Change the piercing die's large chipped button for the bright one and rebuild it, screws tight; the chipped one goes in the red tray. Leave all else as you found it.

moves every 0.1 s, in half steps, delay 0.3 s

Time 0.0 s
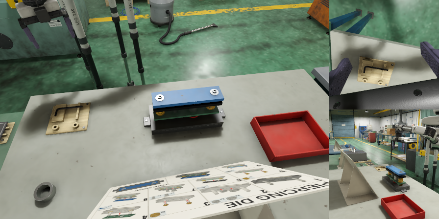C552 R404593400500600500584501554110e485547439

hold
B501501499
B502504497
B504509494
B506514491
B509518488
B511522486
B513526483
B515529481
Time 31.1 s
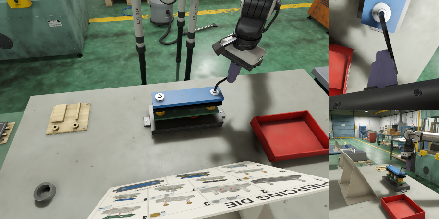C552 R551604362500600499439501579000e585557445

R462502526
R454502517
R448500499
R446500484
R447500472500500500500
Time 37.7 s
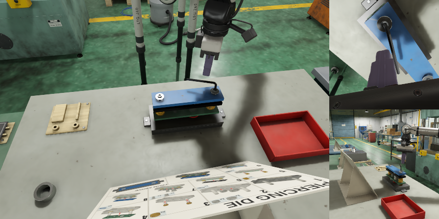C552 R531596361496598480469480407000e584551449

R499494503444502516500
R499496503445502518500
R499502503447502517500
R498508501453502515500
R496520498470500512500
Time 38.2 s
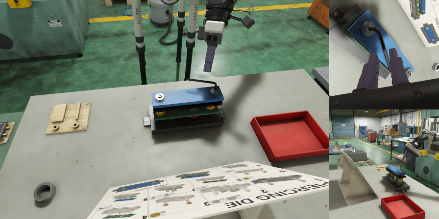C552 R531594361484574435473433431018e595569473

R496530493485500507500
R497524495
hold
hold
R502500499
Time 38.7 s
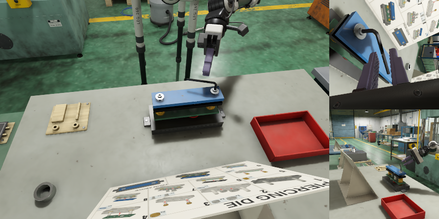C552 R531598361477550416480413454018e596588481

R501502497
R491506489502496499500
R482510483501492497500
R482514478
R490514480
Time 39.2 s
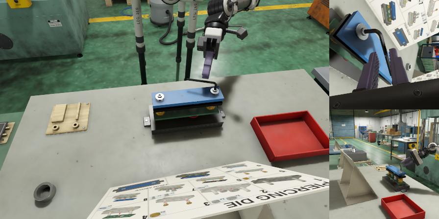C552 R530599359479550416481414453018e596589480

R497508488500498500500
hold
hold
R500500500500500500482
hold
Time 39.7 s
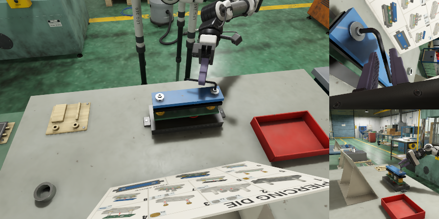C552 R528602356481550416481414453018e595591473

hold
hold
hold
hold
hold
hold
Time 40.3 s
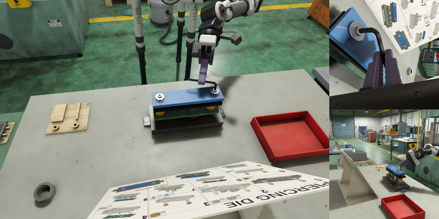C552 R528602356481550416481414453005e595591473

R500490500e502486499
R498476501e502478496
R494456501502502499500e502464492
R484450501505510497500
R450464503515530493500
R415488508525550487500
R400500510529560482500
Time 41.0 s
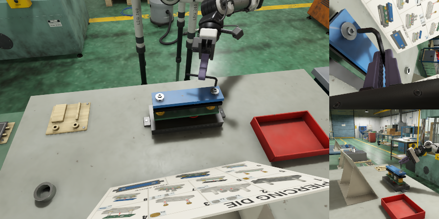C552 R526594356479552417479415452005e596583472

R397504512530564479500
R396508515527564476500
R399508515524564474500
R403508515520564471500
R405508514518562468500
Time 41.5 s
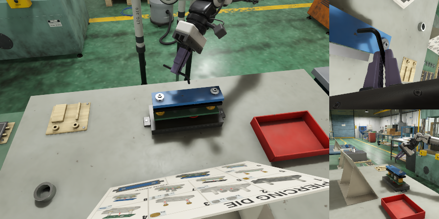C552 R501594359455575451440434454005e589569450

R406512511514562466500
R408514510508562464500
R409520509503562463500
R413526507500562462500
R412534505496562463500
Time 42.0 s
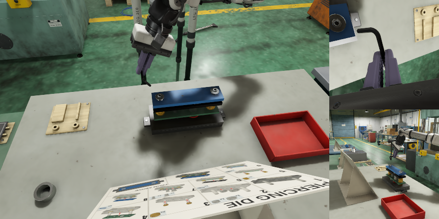C552 R476596362464592489408463492005e568559421

R411538501494562464500
R410540499488562465500
R410540499483562466500
R409540497478562469500
R405538495478562471500
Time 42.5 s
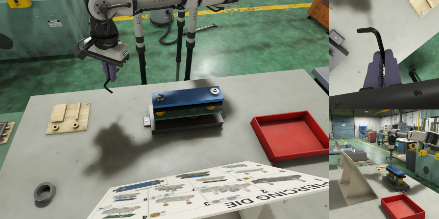C552 R452606363494600498412496547005e537554402

R404540493473562475500
R403540492469562477500
R403542492468560482500
R409548493468556487500
R429556495476542491500
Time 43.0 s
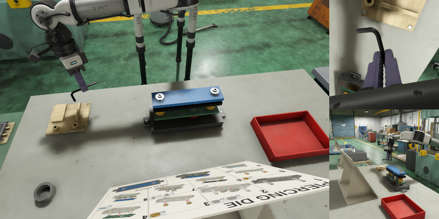C552 R427616361513595473454530584005e507553397

R453560496483528496500
R476558496491516501500
R490550499496508500500
R497530499
R498510501
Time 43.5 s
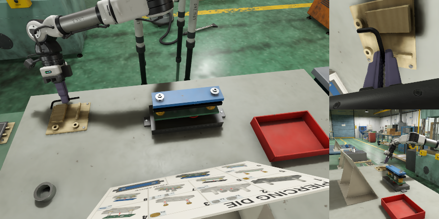C552 R410630360508587451487549586005e493559396

R501502502501500502500
hold
hold
R500504500
R500510500
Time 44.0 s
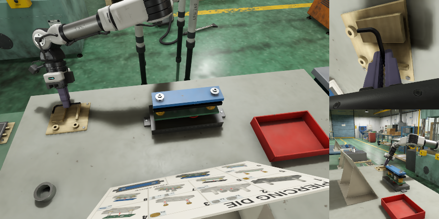C552 R410634360507587451488550586005e493561396

R500512500
R501512502498502501500
R501510502
R500510500
R500512500
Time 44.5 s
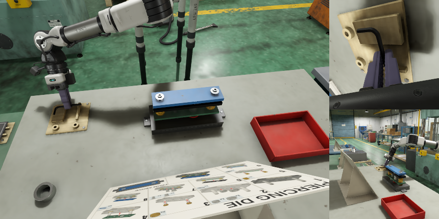C552 R410637360507587450488550586005e493562396

R500512500
hold
R500500500
hold
hold
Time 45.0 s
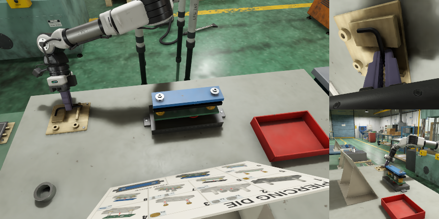C552 R410639360506586450488551585005e493563396

hold
hold
hold
R500500500500500500510
R500500500501500502508
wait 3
R499506503502500499500
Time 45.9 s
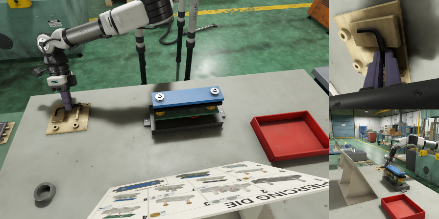C552 R410638360505587450488550586007e493563396

R500494507
R498478515
R502454515500502500500
R513436506503504501500
R538436497507512500509
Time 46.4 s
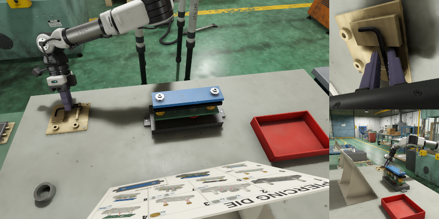C552 R410637361506587451488550586013e493561396

R570450487513526499500
R594462482518534498500
R603466481521536499500
R603466481521536499500
R603466481520538497500
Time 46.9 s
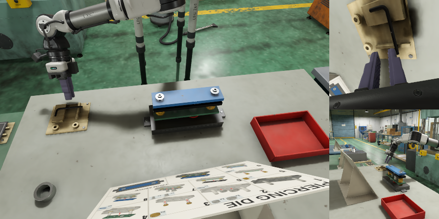C552 R420623361500590456500544590022e512553397

R606468481518538496500
R606468481519536493500
R606466481518536491500
R606466481518538491500
R609466482517538489500
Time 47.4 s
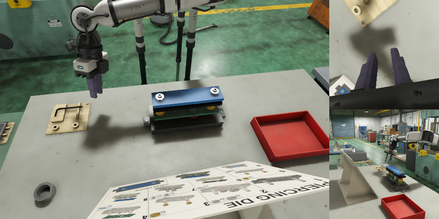C552 R448614356490596474533528590022e541553404

R608466480514536489500
R608466480514536489500
R608466480515536486500
R594478484513532487500
R568500488508524490500
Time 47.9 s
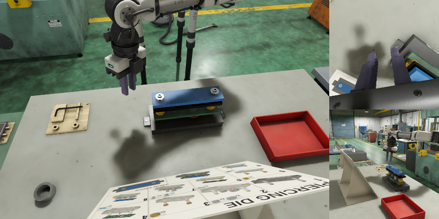C552 R477604351492599491563512577022e554553412

R540512492503514493500
R517508497
R504502500501502497500
R500500500
hold
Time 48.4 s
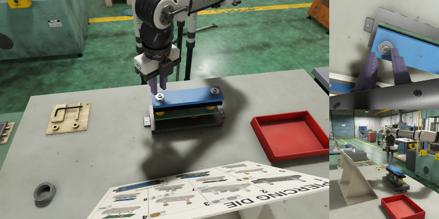C552 R495602348499600500579501562022e557554414

R498506501
R497516502
R497522502
R497522502
R498518501
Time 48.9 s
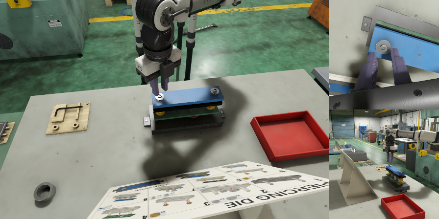C552 R496603348500600500579500561022e557554413

R500516500
R500512500498500501486
R500508500
hold
hold
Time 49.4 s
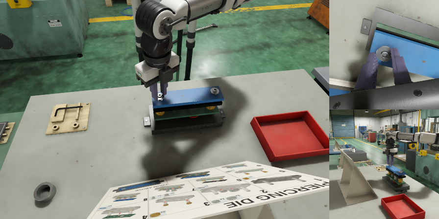C552 R495608348500600500579500561022e558557413

hold
R499502498
hold
R499502498500500500495
R499502498500482500504
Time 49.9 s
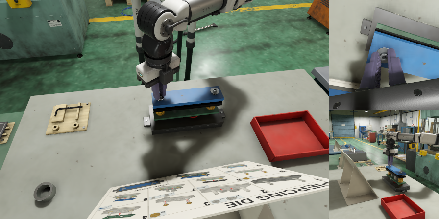C552 R495608349500600499579500561012e558557413

R499502498500452500500
R499502498500422500500
R499502498500400500500
R499500498500388500500
R499500498500384500500
R499500498499382498500
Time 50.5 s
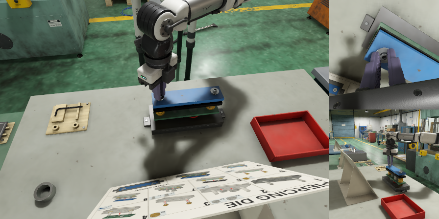C552 R495608349500600500548500588012e558554414

R500500500499382498500e500500500
R500500500499382498500
R500500500498382501500e499492503
R500500500498382501500e502506499
R500498500499384498500
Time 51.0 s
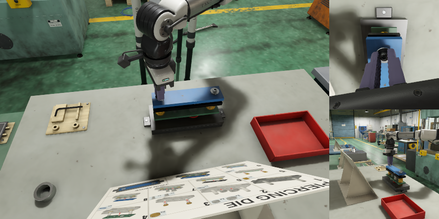C552 R495608349500600500446500584012e557551414

R500496500500392500500e496496498
R500494500500408500500e502510496
R500494500500436500500
R500498500500470500500
hold
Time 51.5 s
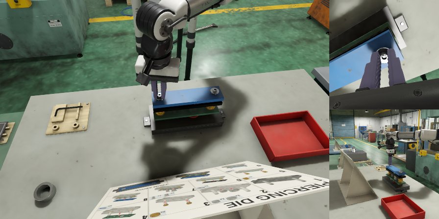C552 R495608349500600500400500497012e557551414

hold
hold
R496478498
R485458498500502500500
R451462497500510500500
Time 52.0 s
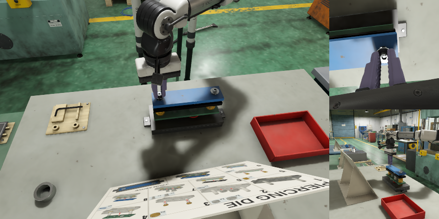C552 R495607349500600500403500476012e557551414

R416484493500518500500
R398506490499524498500
R395518490499524498500
R395524490500522500500
R395526490498522501500
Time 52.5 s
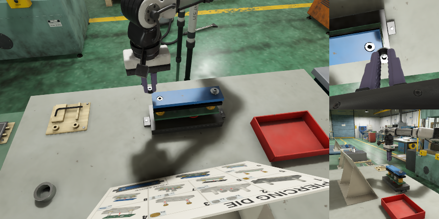C552 R483601347500600500401500485012e546549408

R393528491498524501500
R394526493500524500500
R396526492500522500500
R395526490498522501500
R395528490498524501500
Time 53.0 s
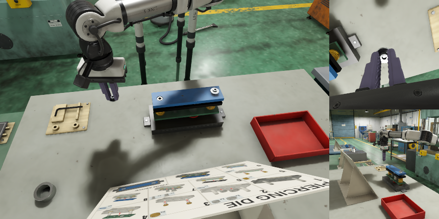C552 R454607345500600500400500507012e523554398

R396528492498524501500
R396526492498522501500
R396526492498522501500
R398526490498522501500
R405530491498520501500
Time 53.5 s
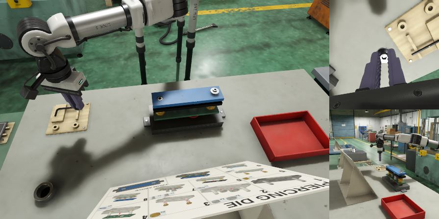C552 R426615342500600500404500528012e496561395

R435536493498514501500
R466540495497508499500
R488526496
hold
R500500500
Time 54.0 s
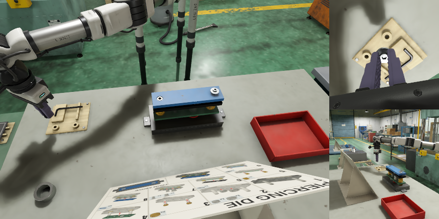C552 R404623341500600500410500544012e471570401

hold
R500502500503500501500
R499508498508500497500
R499516498511500495500
R501518502510500494500e400530555
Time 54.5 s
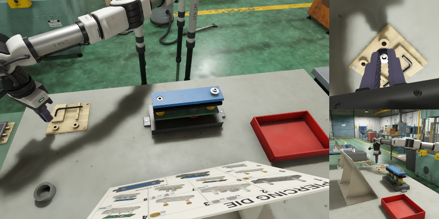C552 R403626340500600500410500544012e470570401

Re423522547
Re465508524
R503498501500500500500e485504509
Re486504508
R498502501
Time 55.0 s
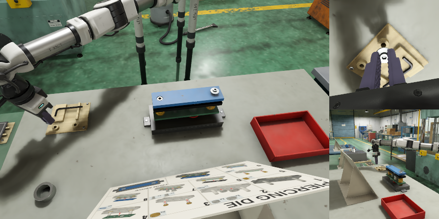C552 R403629340503600507410500544012e455575409

hold
hold
R499502494496500500500e535486473
R500506496492500503500
R503508501491500505500
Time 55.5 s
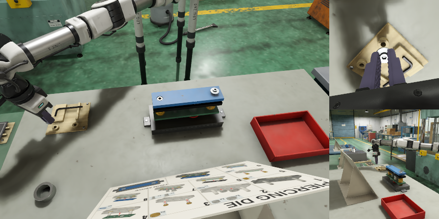C552 R403629340503600507410500544012e453576411

R502508503491500508500
R500512500486500508500
R501516497479500511500
R502518499477500512500
R502516499477502512500
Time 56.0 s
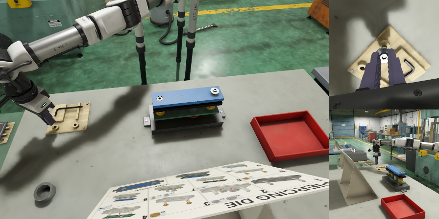C552 R403631340499600497410501544012e473569400

R500512500485502509500
R500510500493500504500
R500508500
R500508500
R500506500
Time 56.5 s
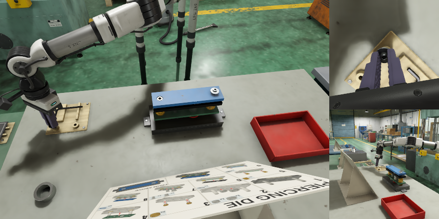C552 R403634340491598481411500545012e486565396

R501502502
R502504503
R502502503
R502500503503500498500
R501500502510500496500
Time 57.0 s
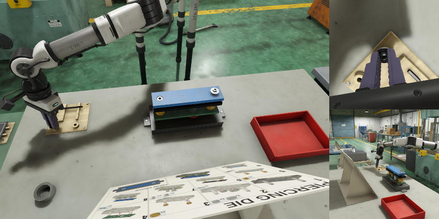C552 R404636340491598481410500545012e486566396

R498502501516500492500
R499504498520500490500
R498504497518500491500
R498504497515500491500
R497506499510500494500
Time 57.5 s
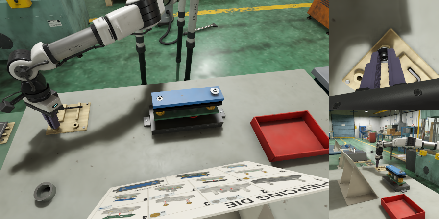C552 R404636341495599490411500545012e479569398

hold
hold
R501502497500500500510
hold
hold
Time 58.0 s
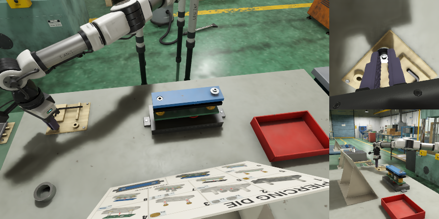C552 R403637340500600499411500545012e471573400

hold
R498502501
R498490501
R498470501
R510448501500504500500
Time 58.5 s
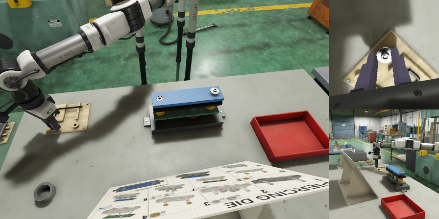C552 R404637340500600500411500545022e470573400

R530436503500512500500
R559442504502524499500
R587456507502536499500
R602466510502544499500
R608468511503546501500
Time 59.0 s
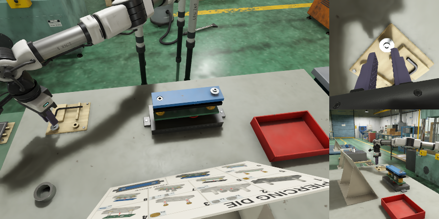C552 R407626340500600499414500550022e479565398

R606470512503546501500
R608470511502546499500
R608470511502548499500
R608468511503548501500
R608470511503546501500
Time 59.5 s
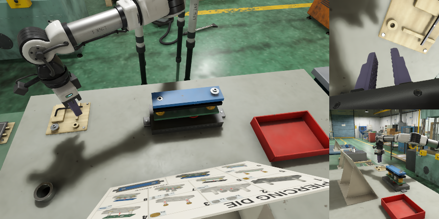C552 R434617343500600499440501580022e511556396

R608470511502546499500
R608470511502546499500
R608470511502546499500
R608472511503548501500
R608476511503548501500
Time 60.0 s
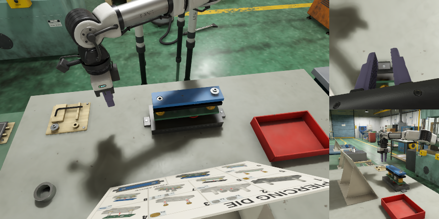C552 R466608346500600499483501599022e536551403

R610482510502548499500
R611486511502548499500
R611488511502548499500
R611490511500548500500
R611492511500548500500
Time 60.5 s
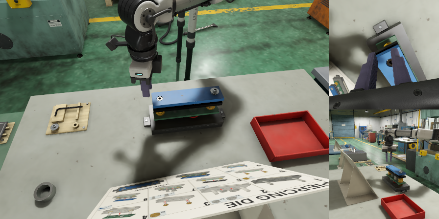C552 R492602349500600499523501597022e557551415

R611492511502548499500
R610492510502548499500
R610492510502548499500
R591504510500540500500
R563520506500526500500
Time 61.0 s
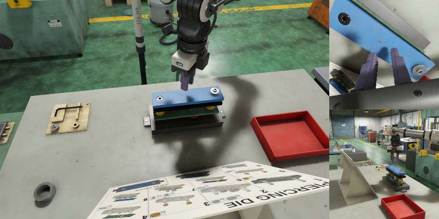C552 R522600352500600500563500578022e573554428

R533522503500514500500
R513512502
hold
hold
R500502500
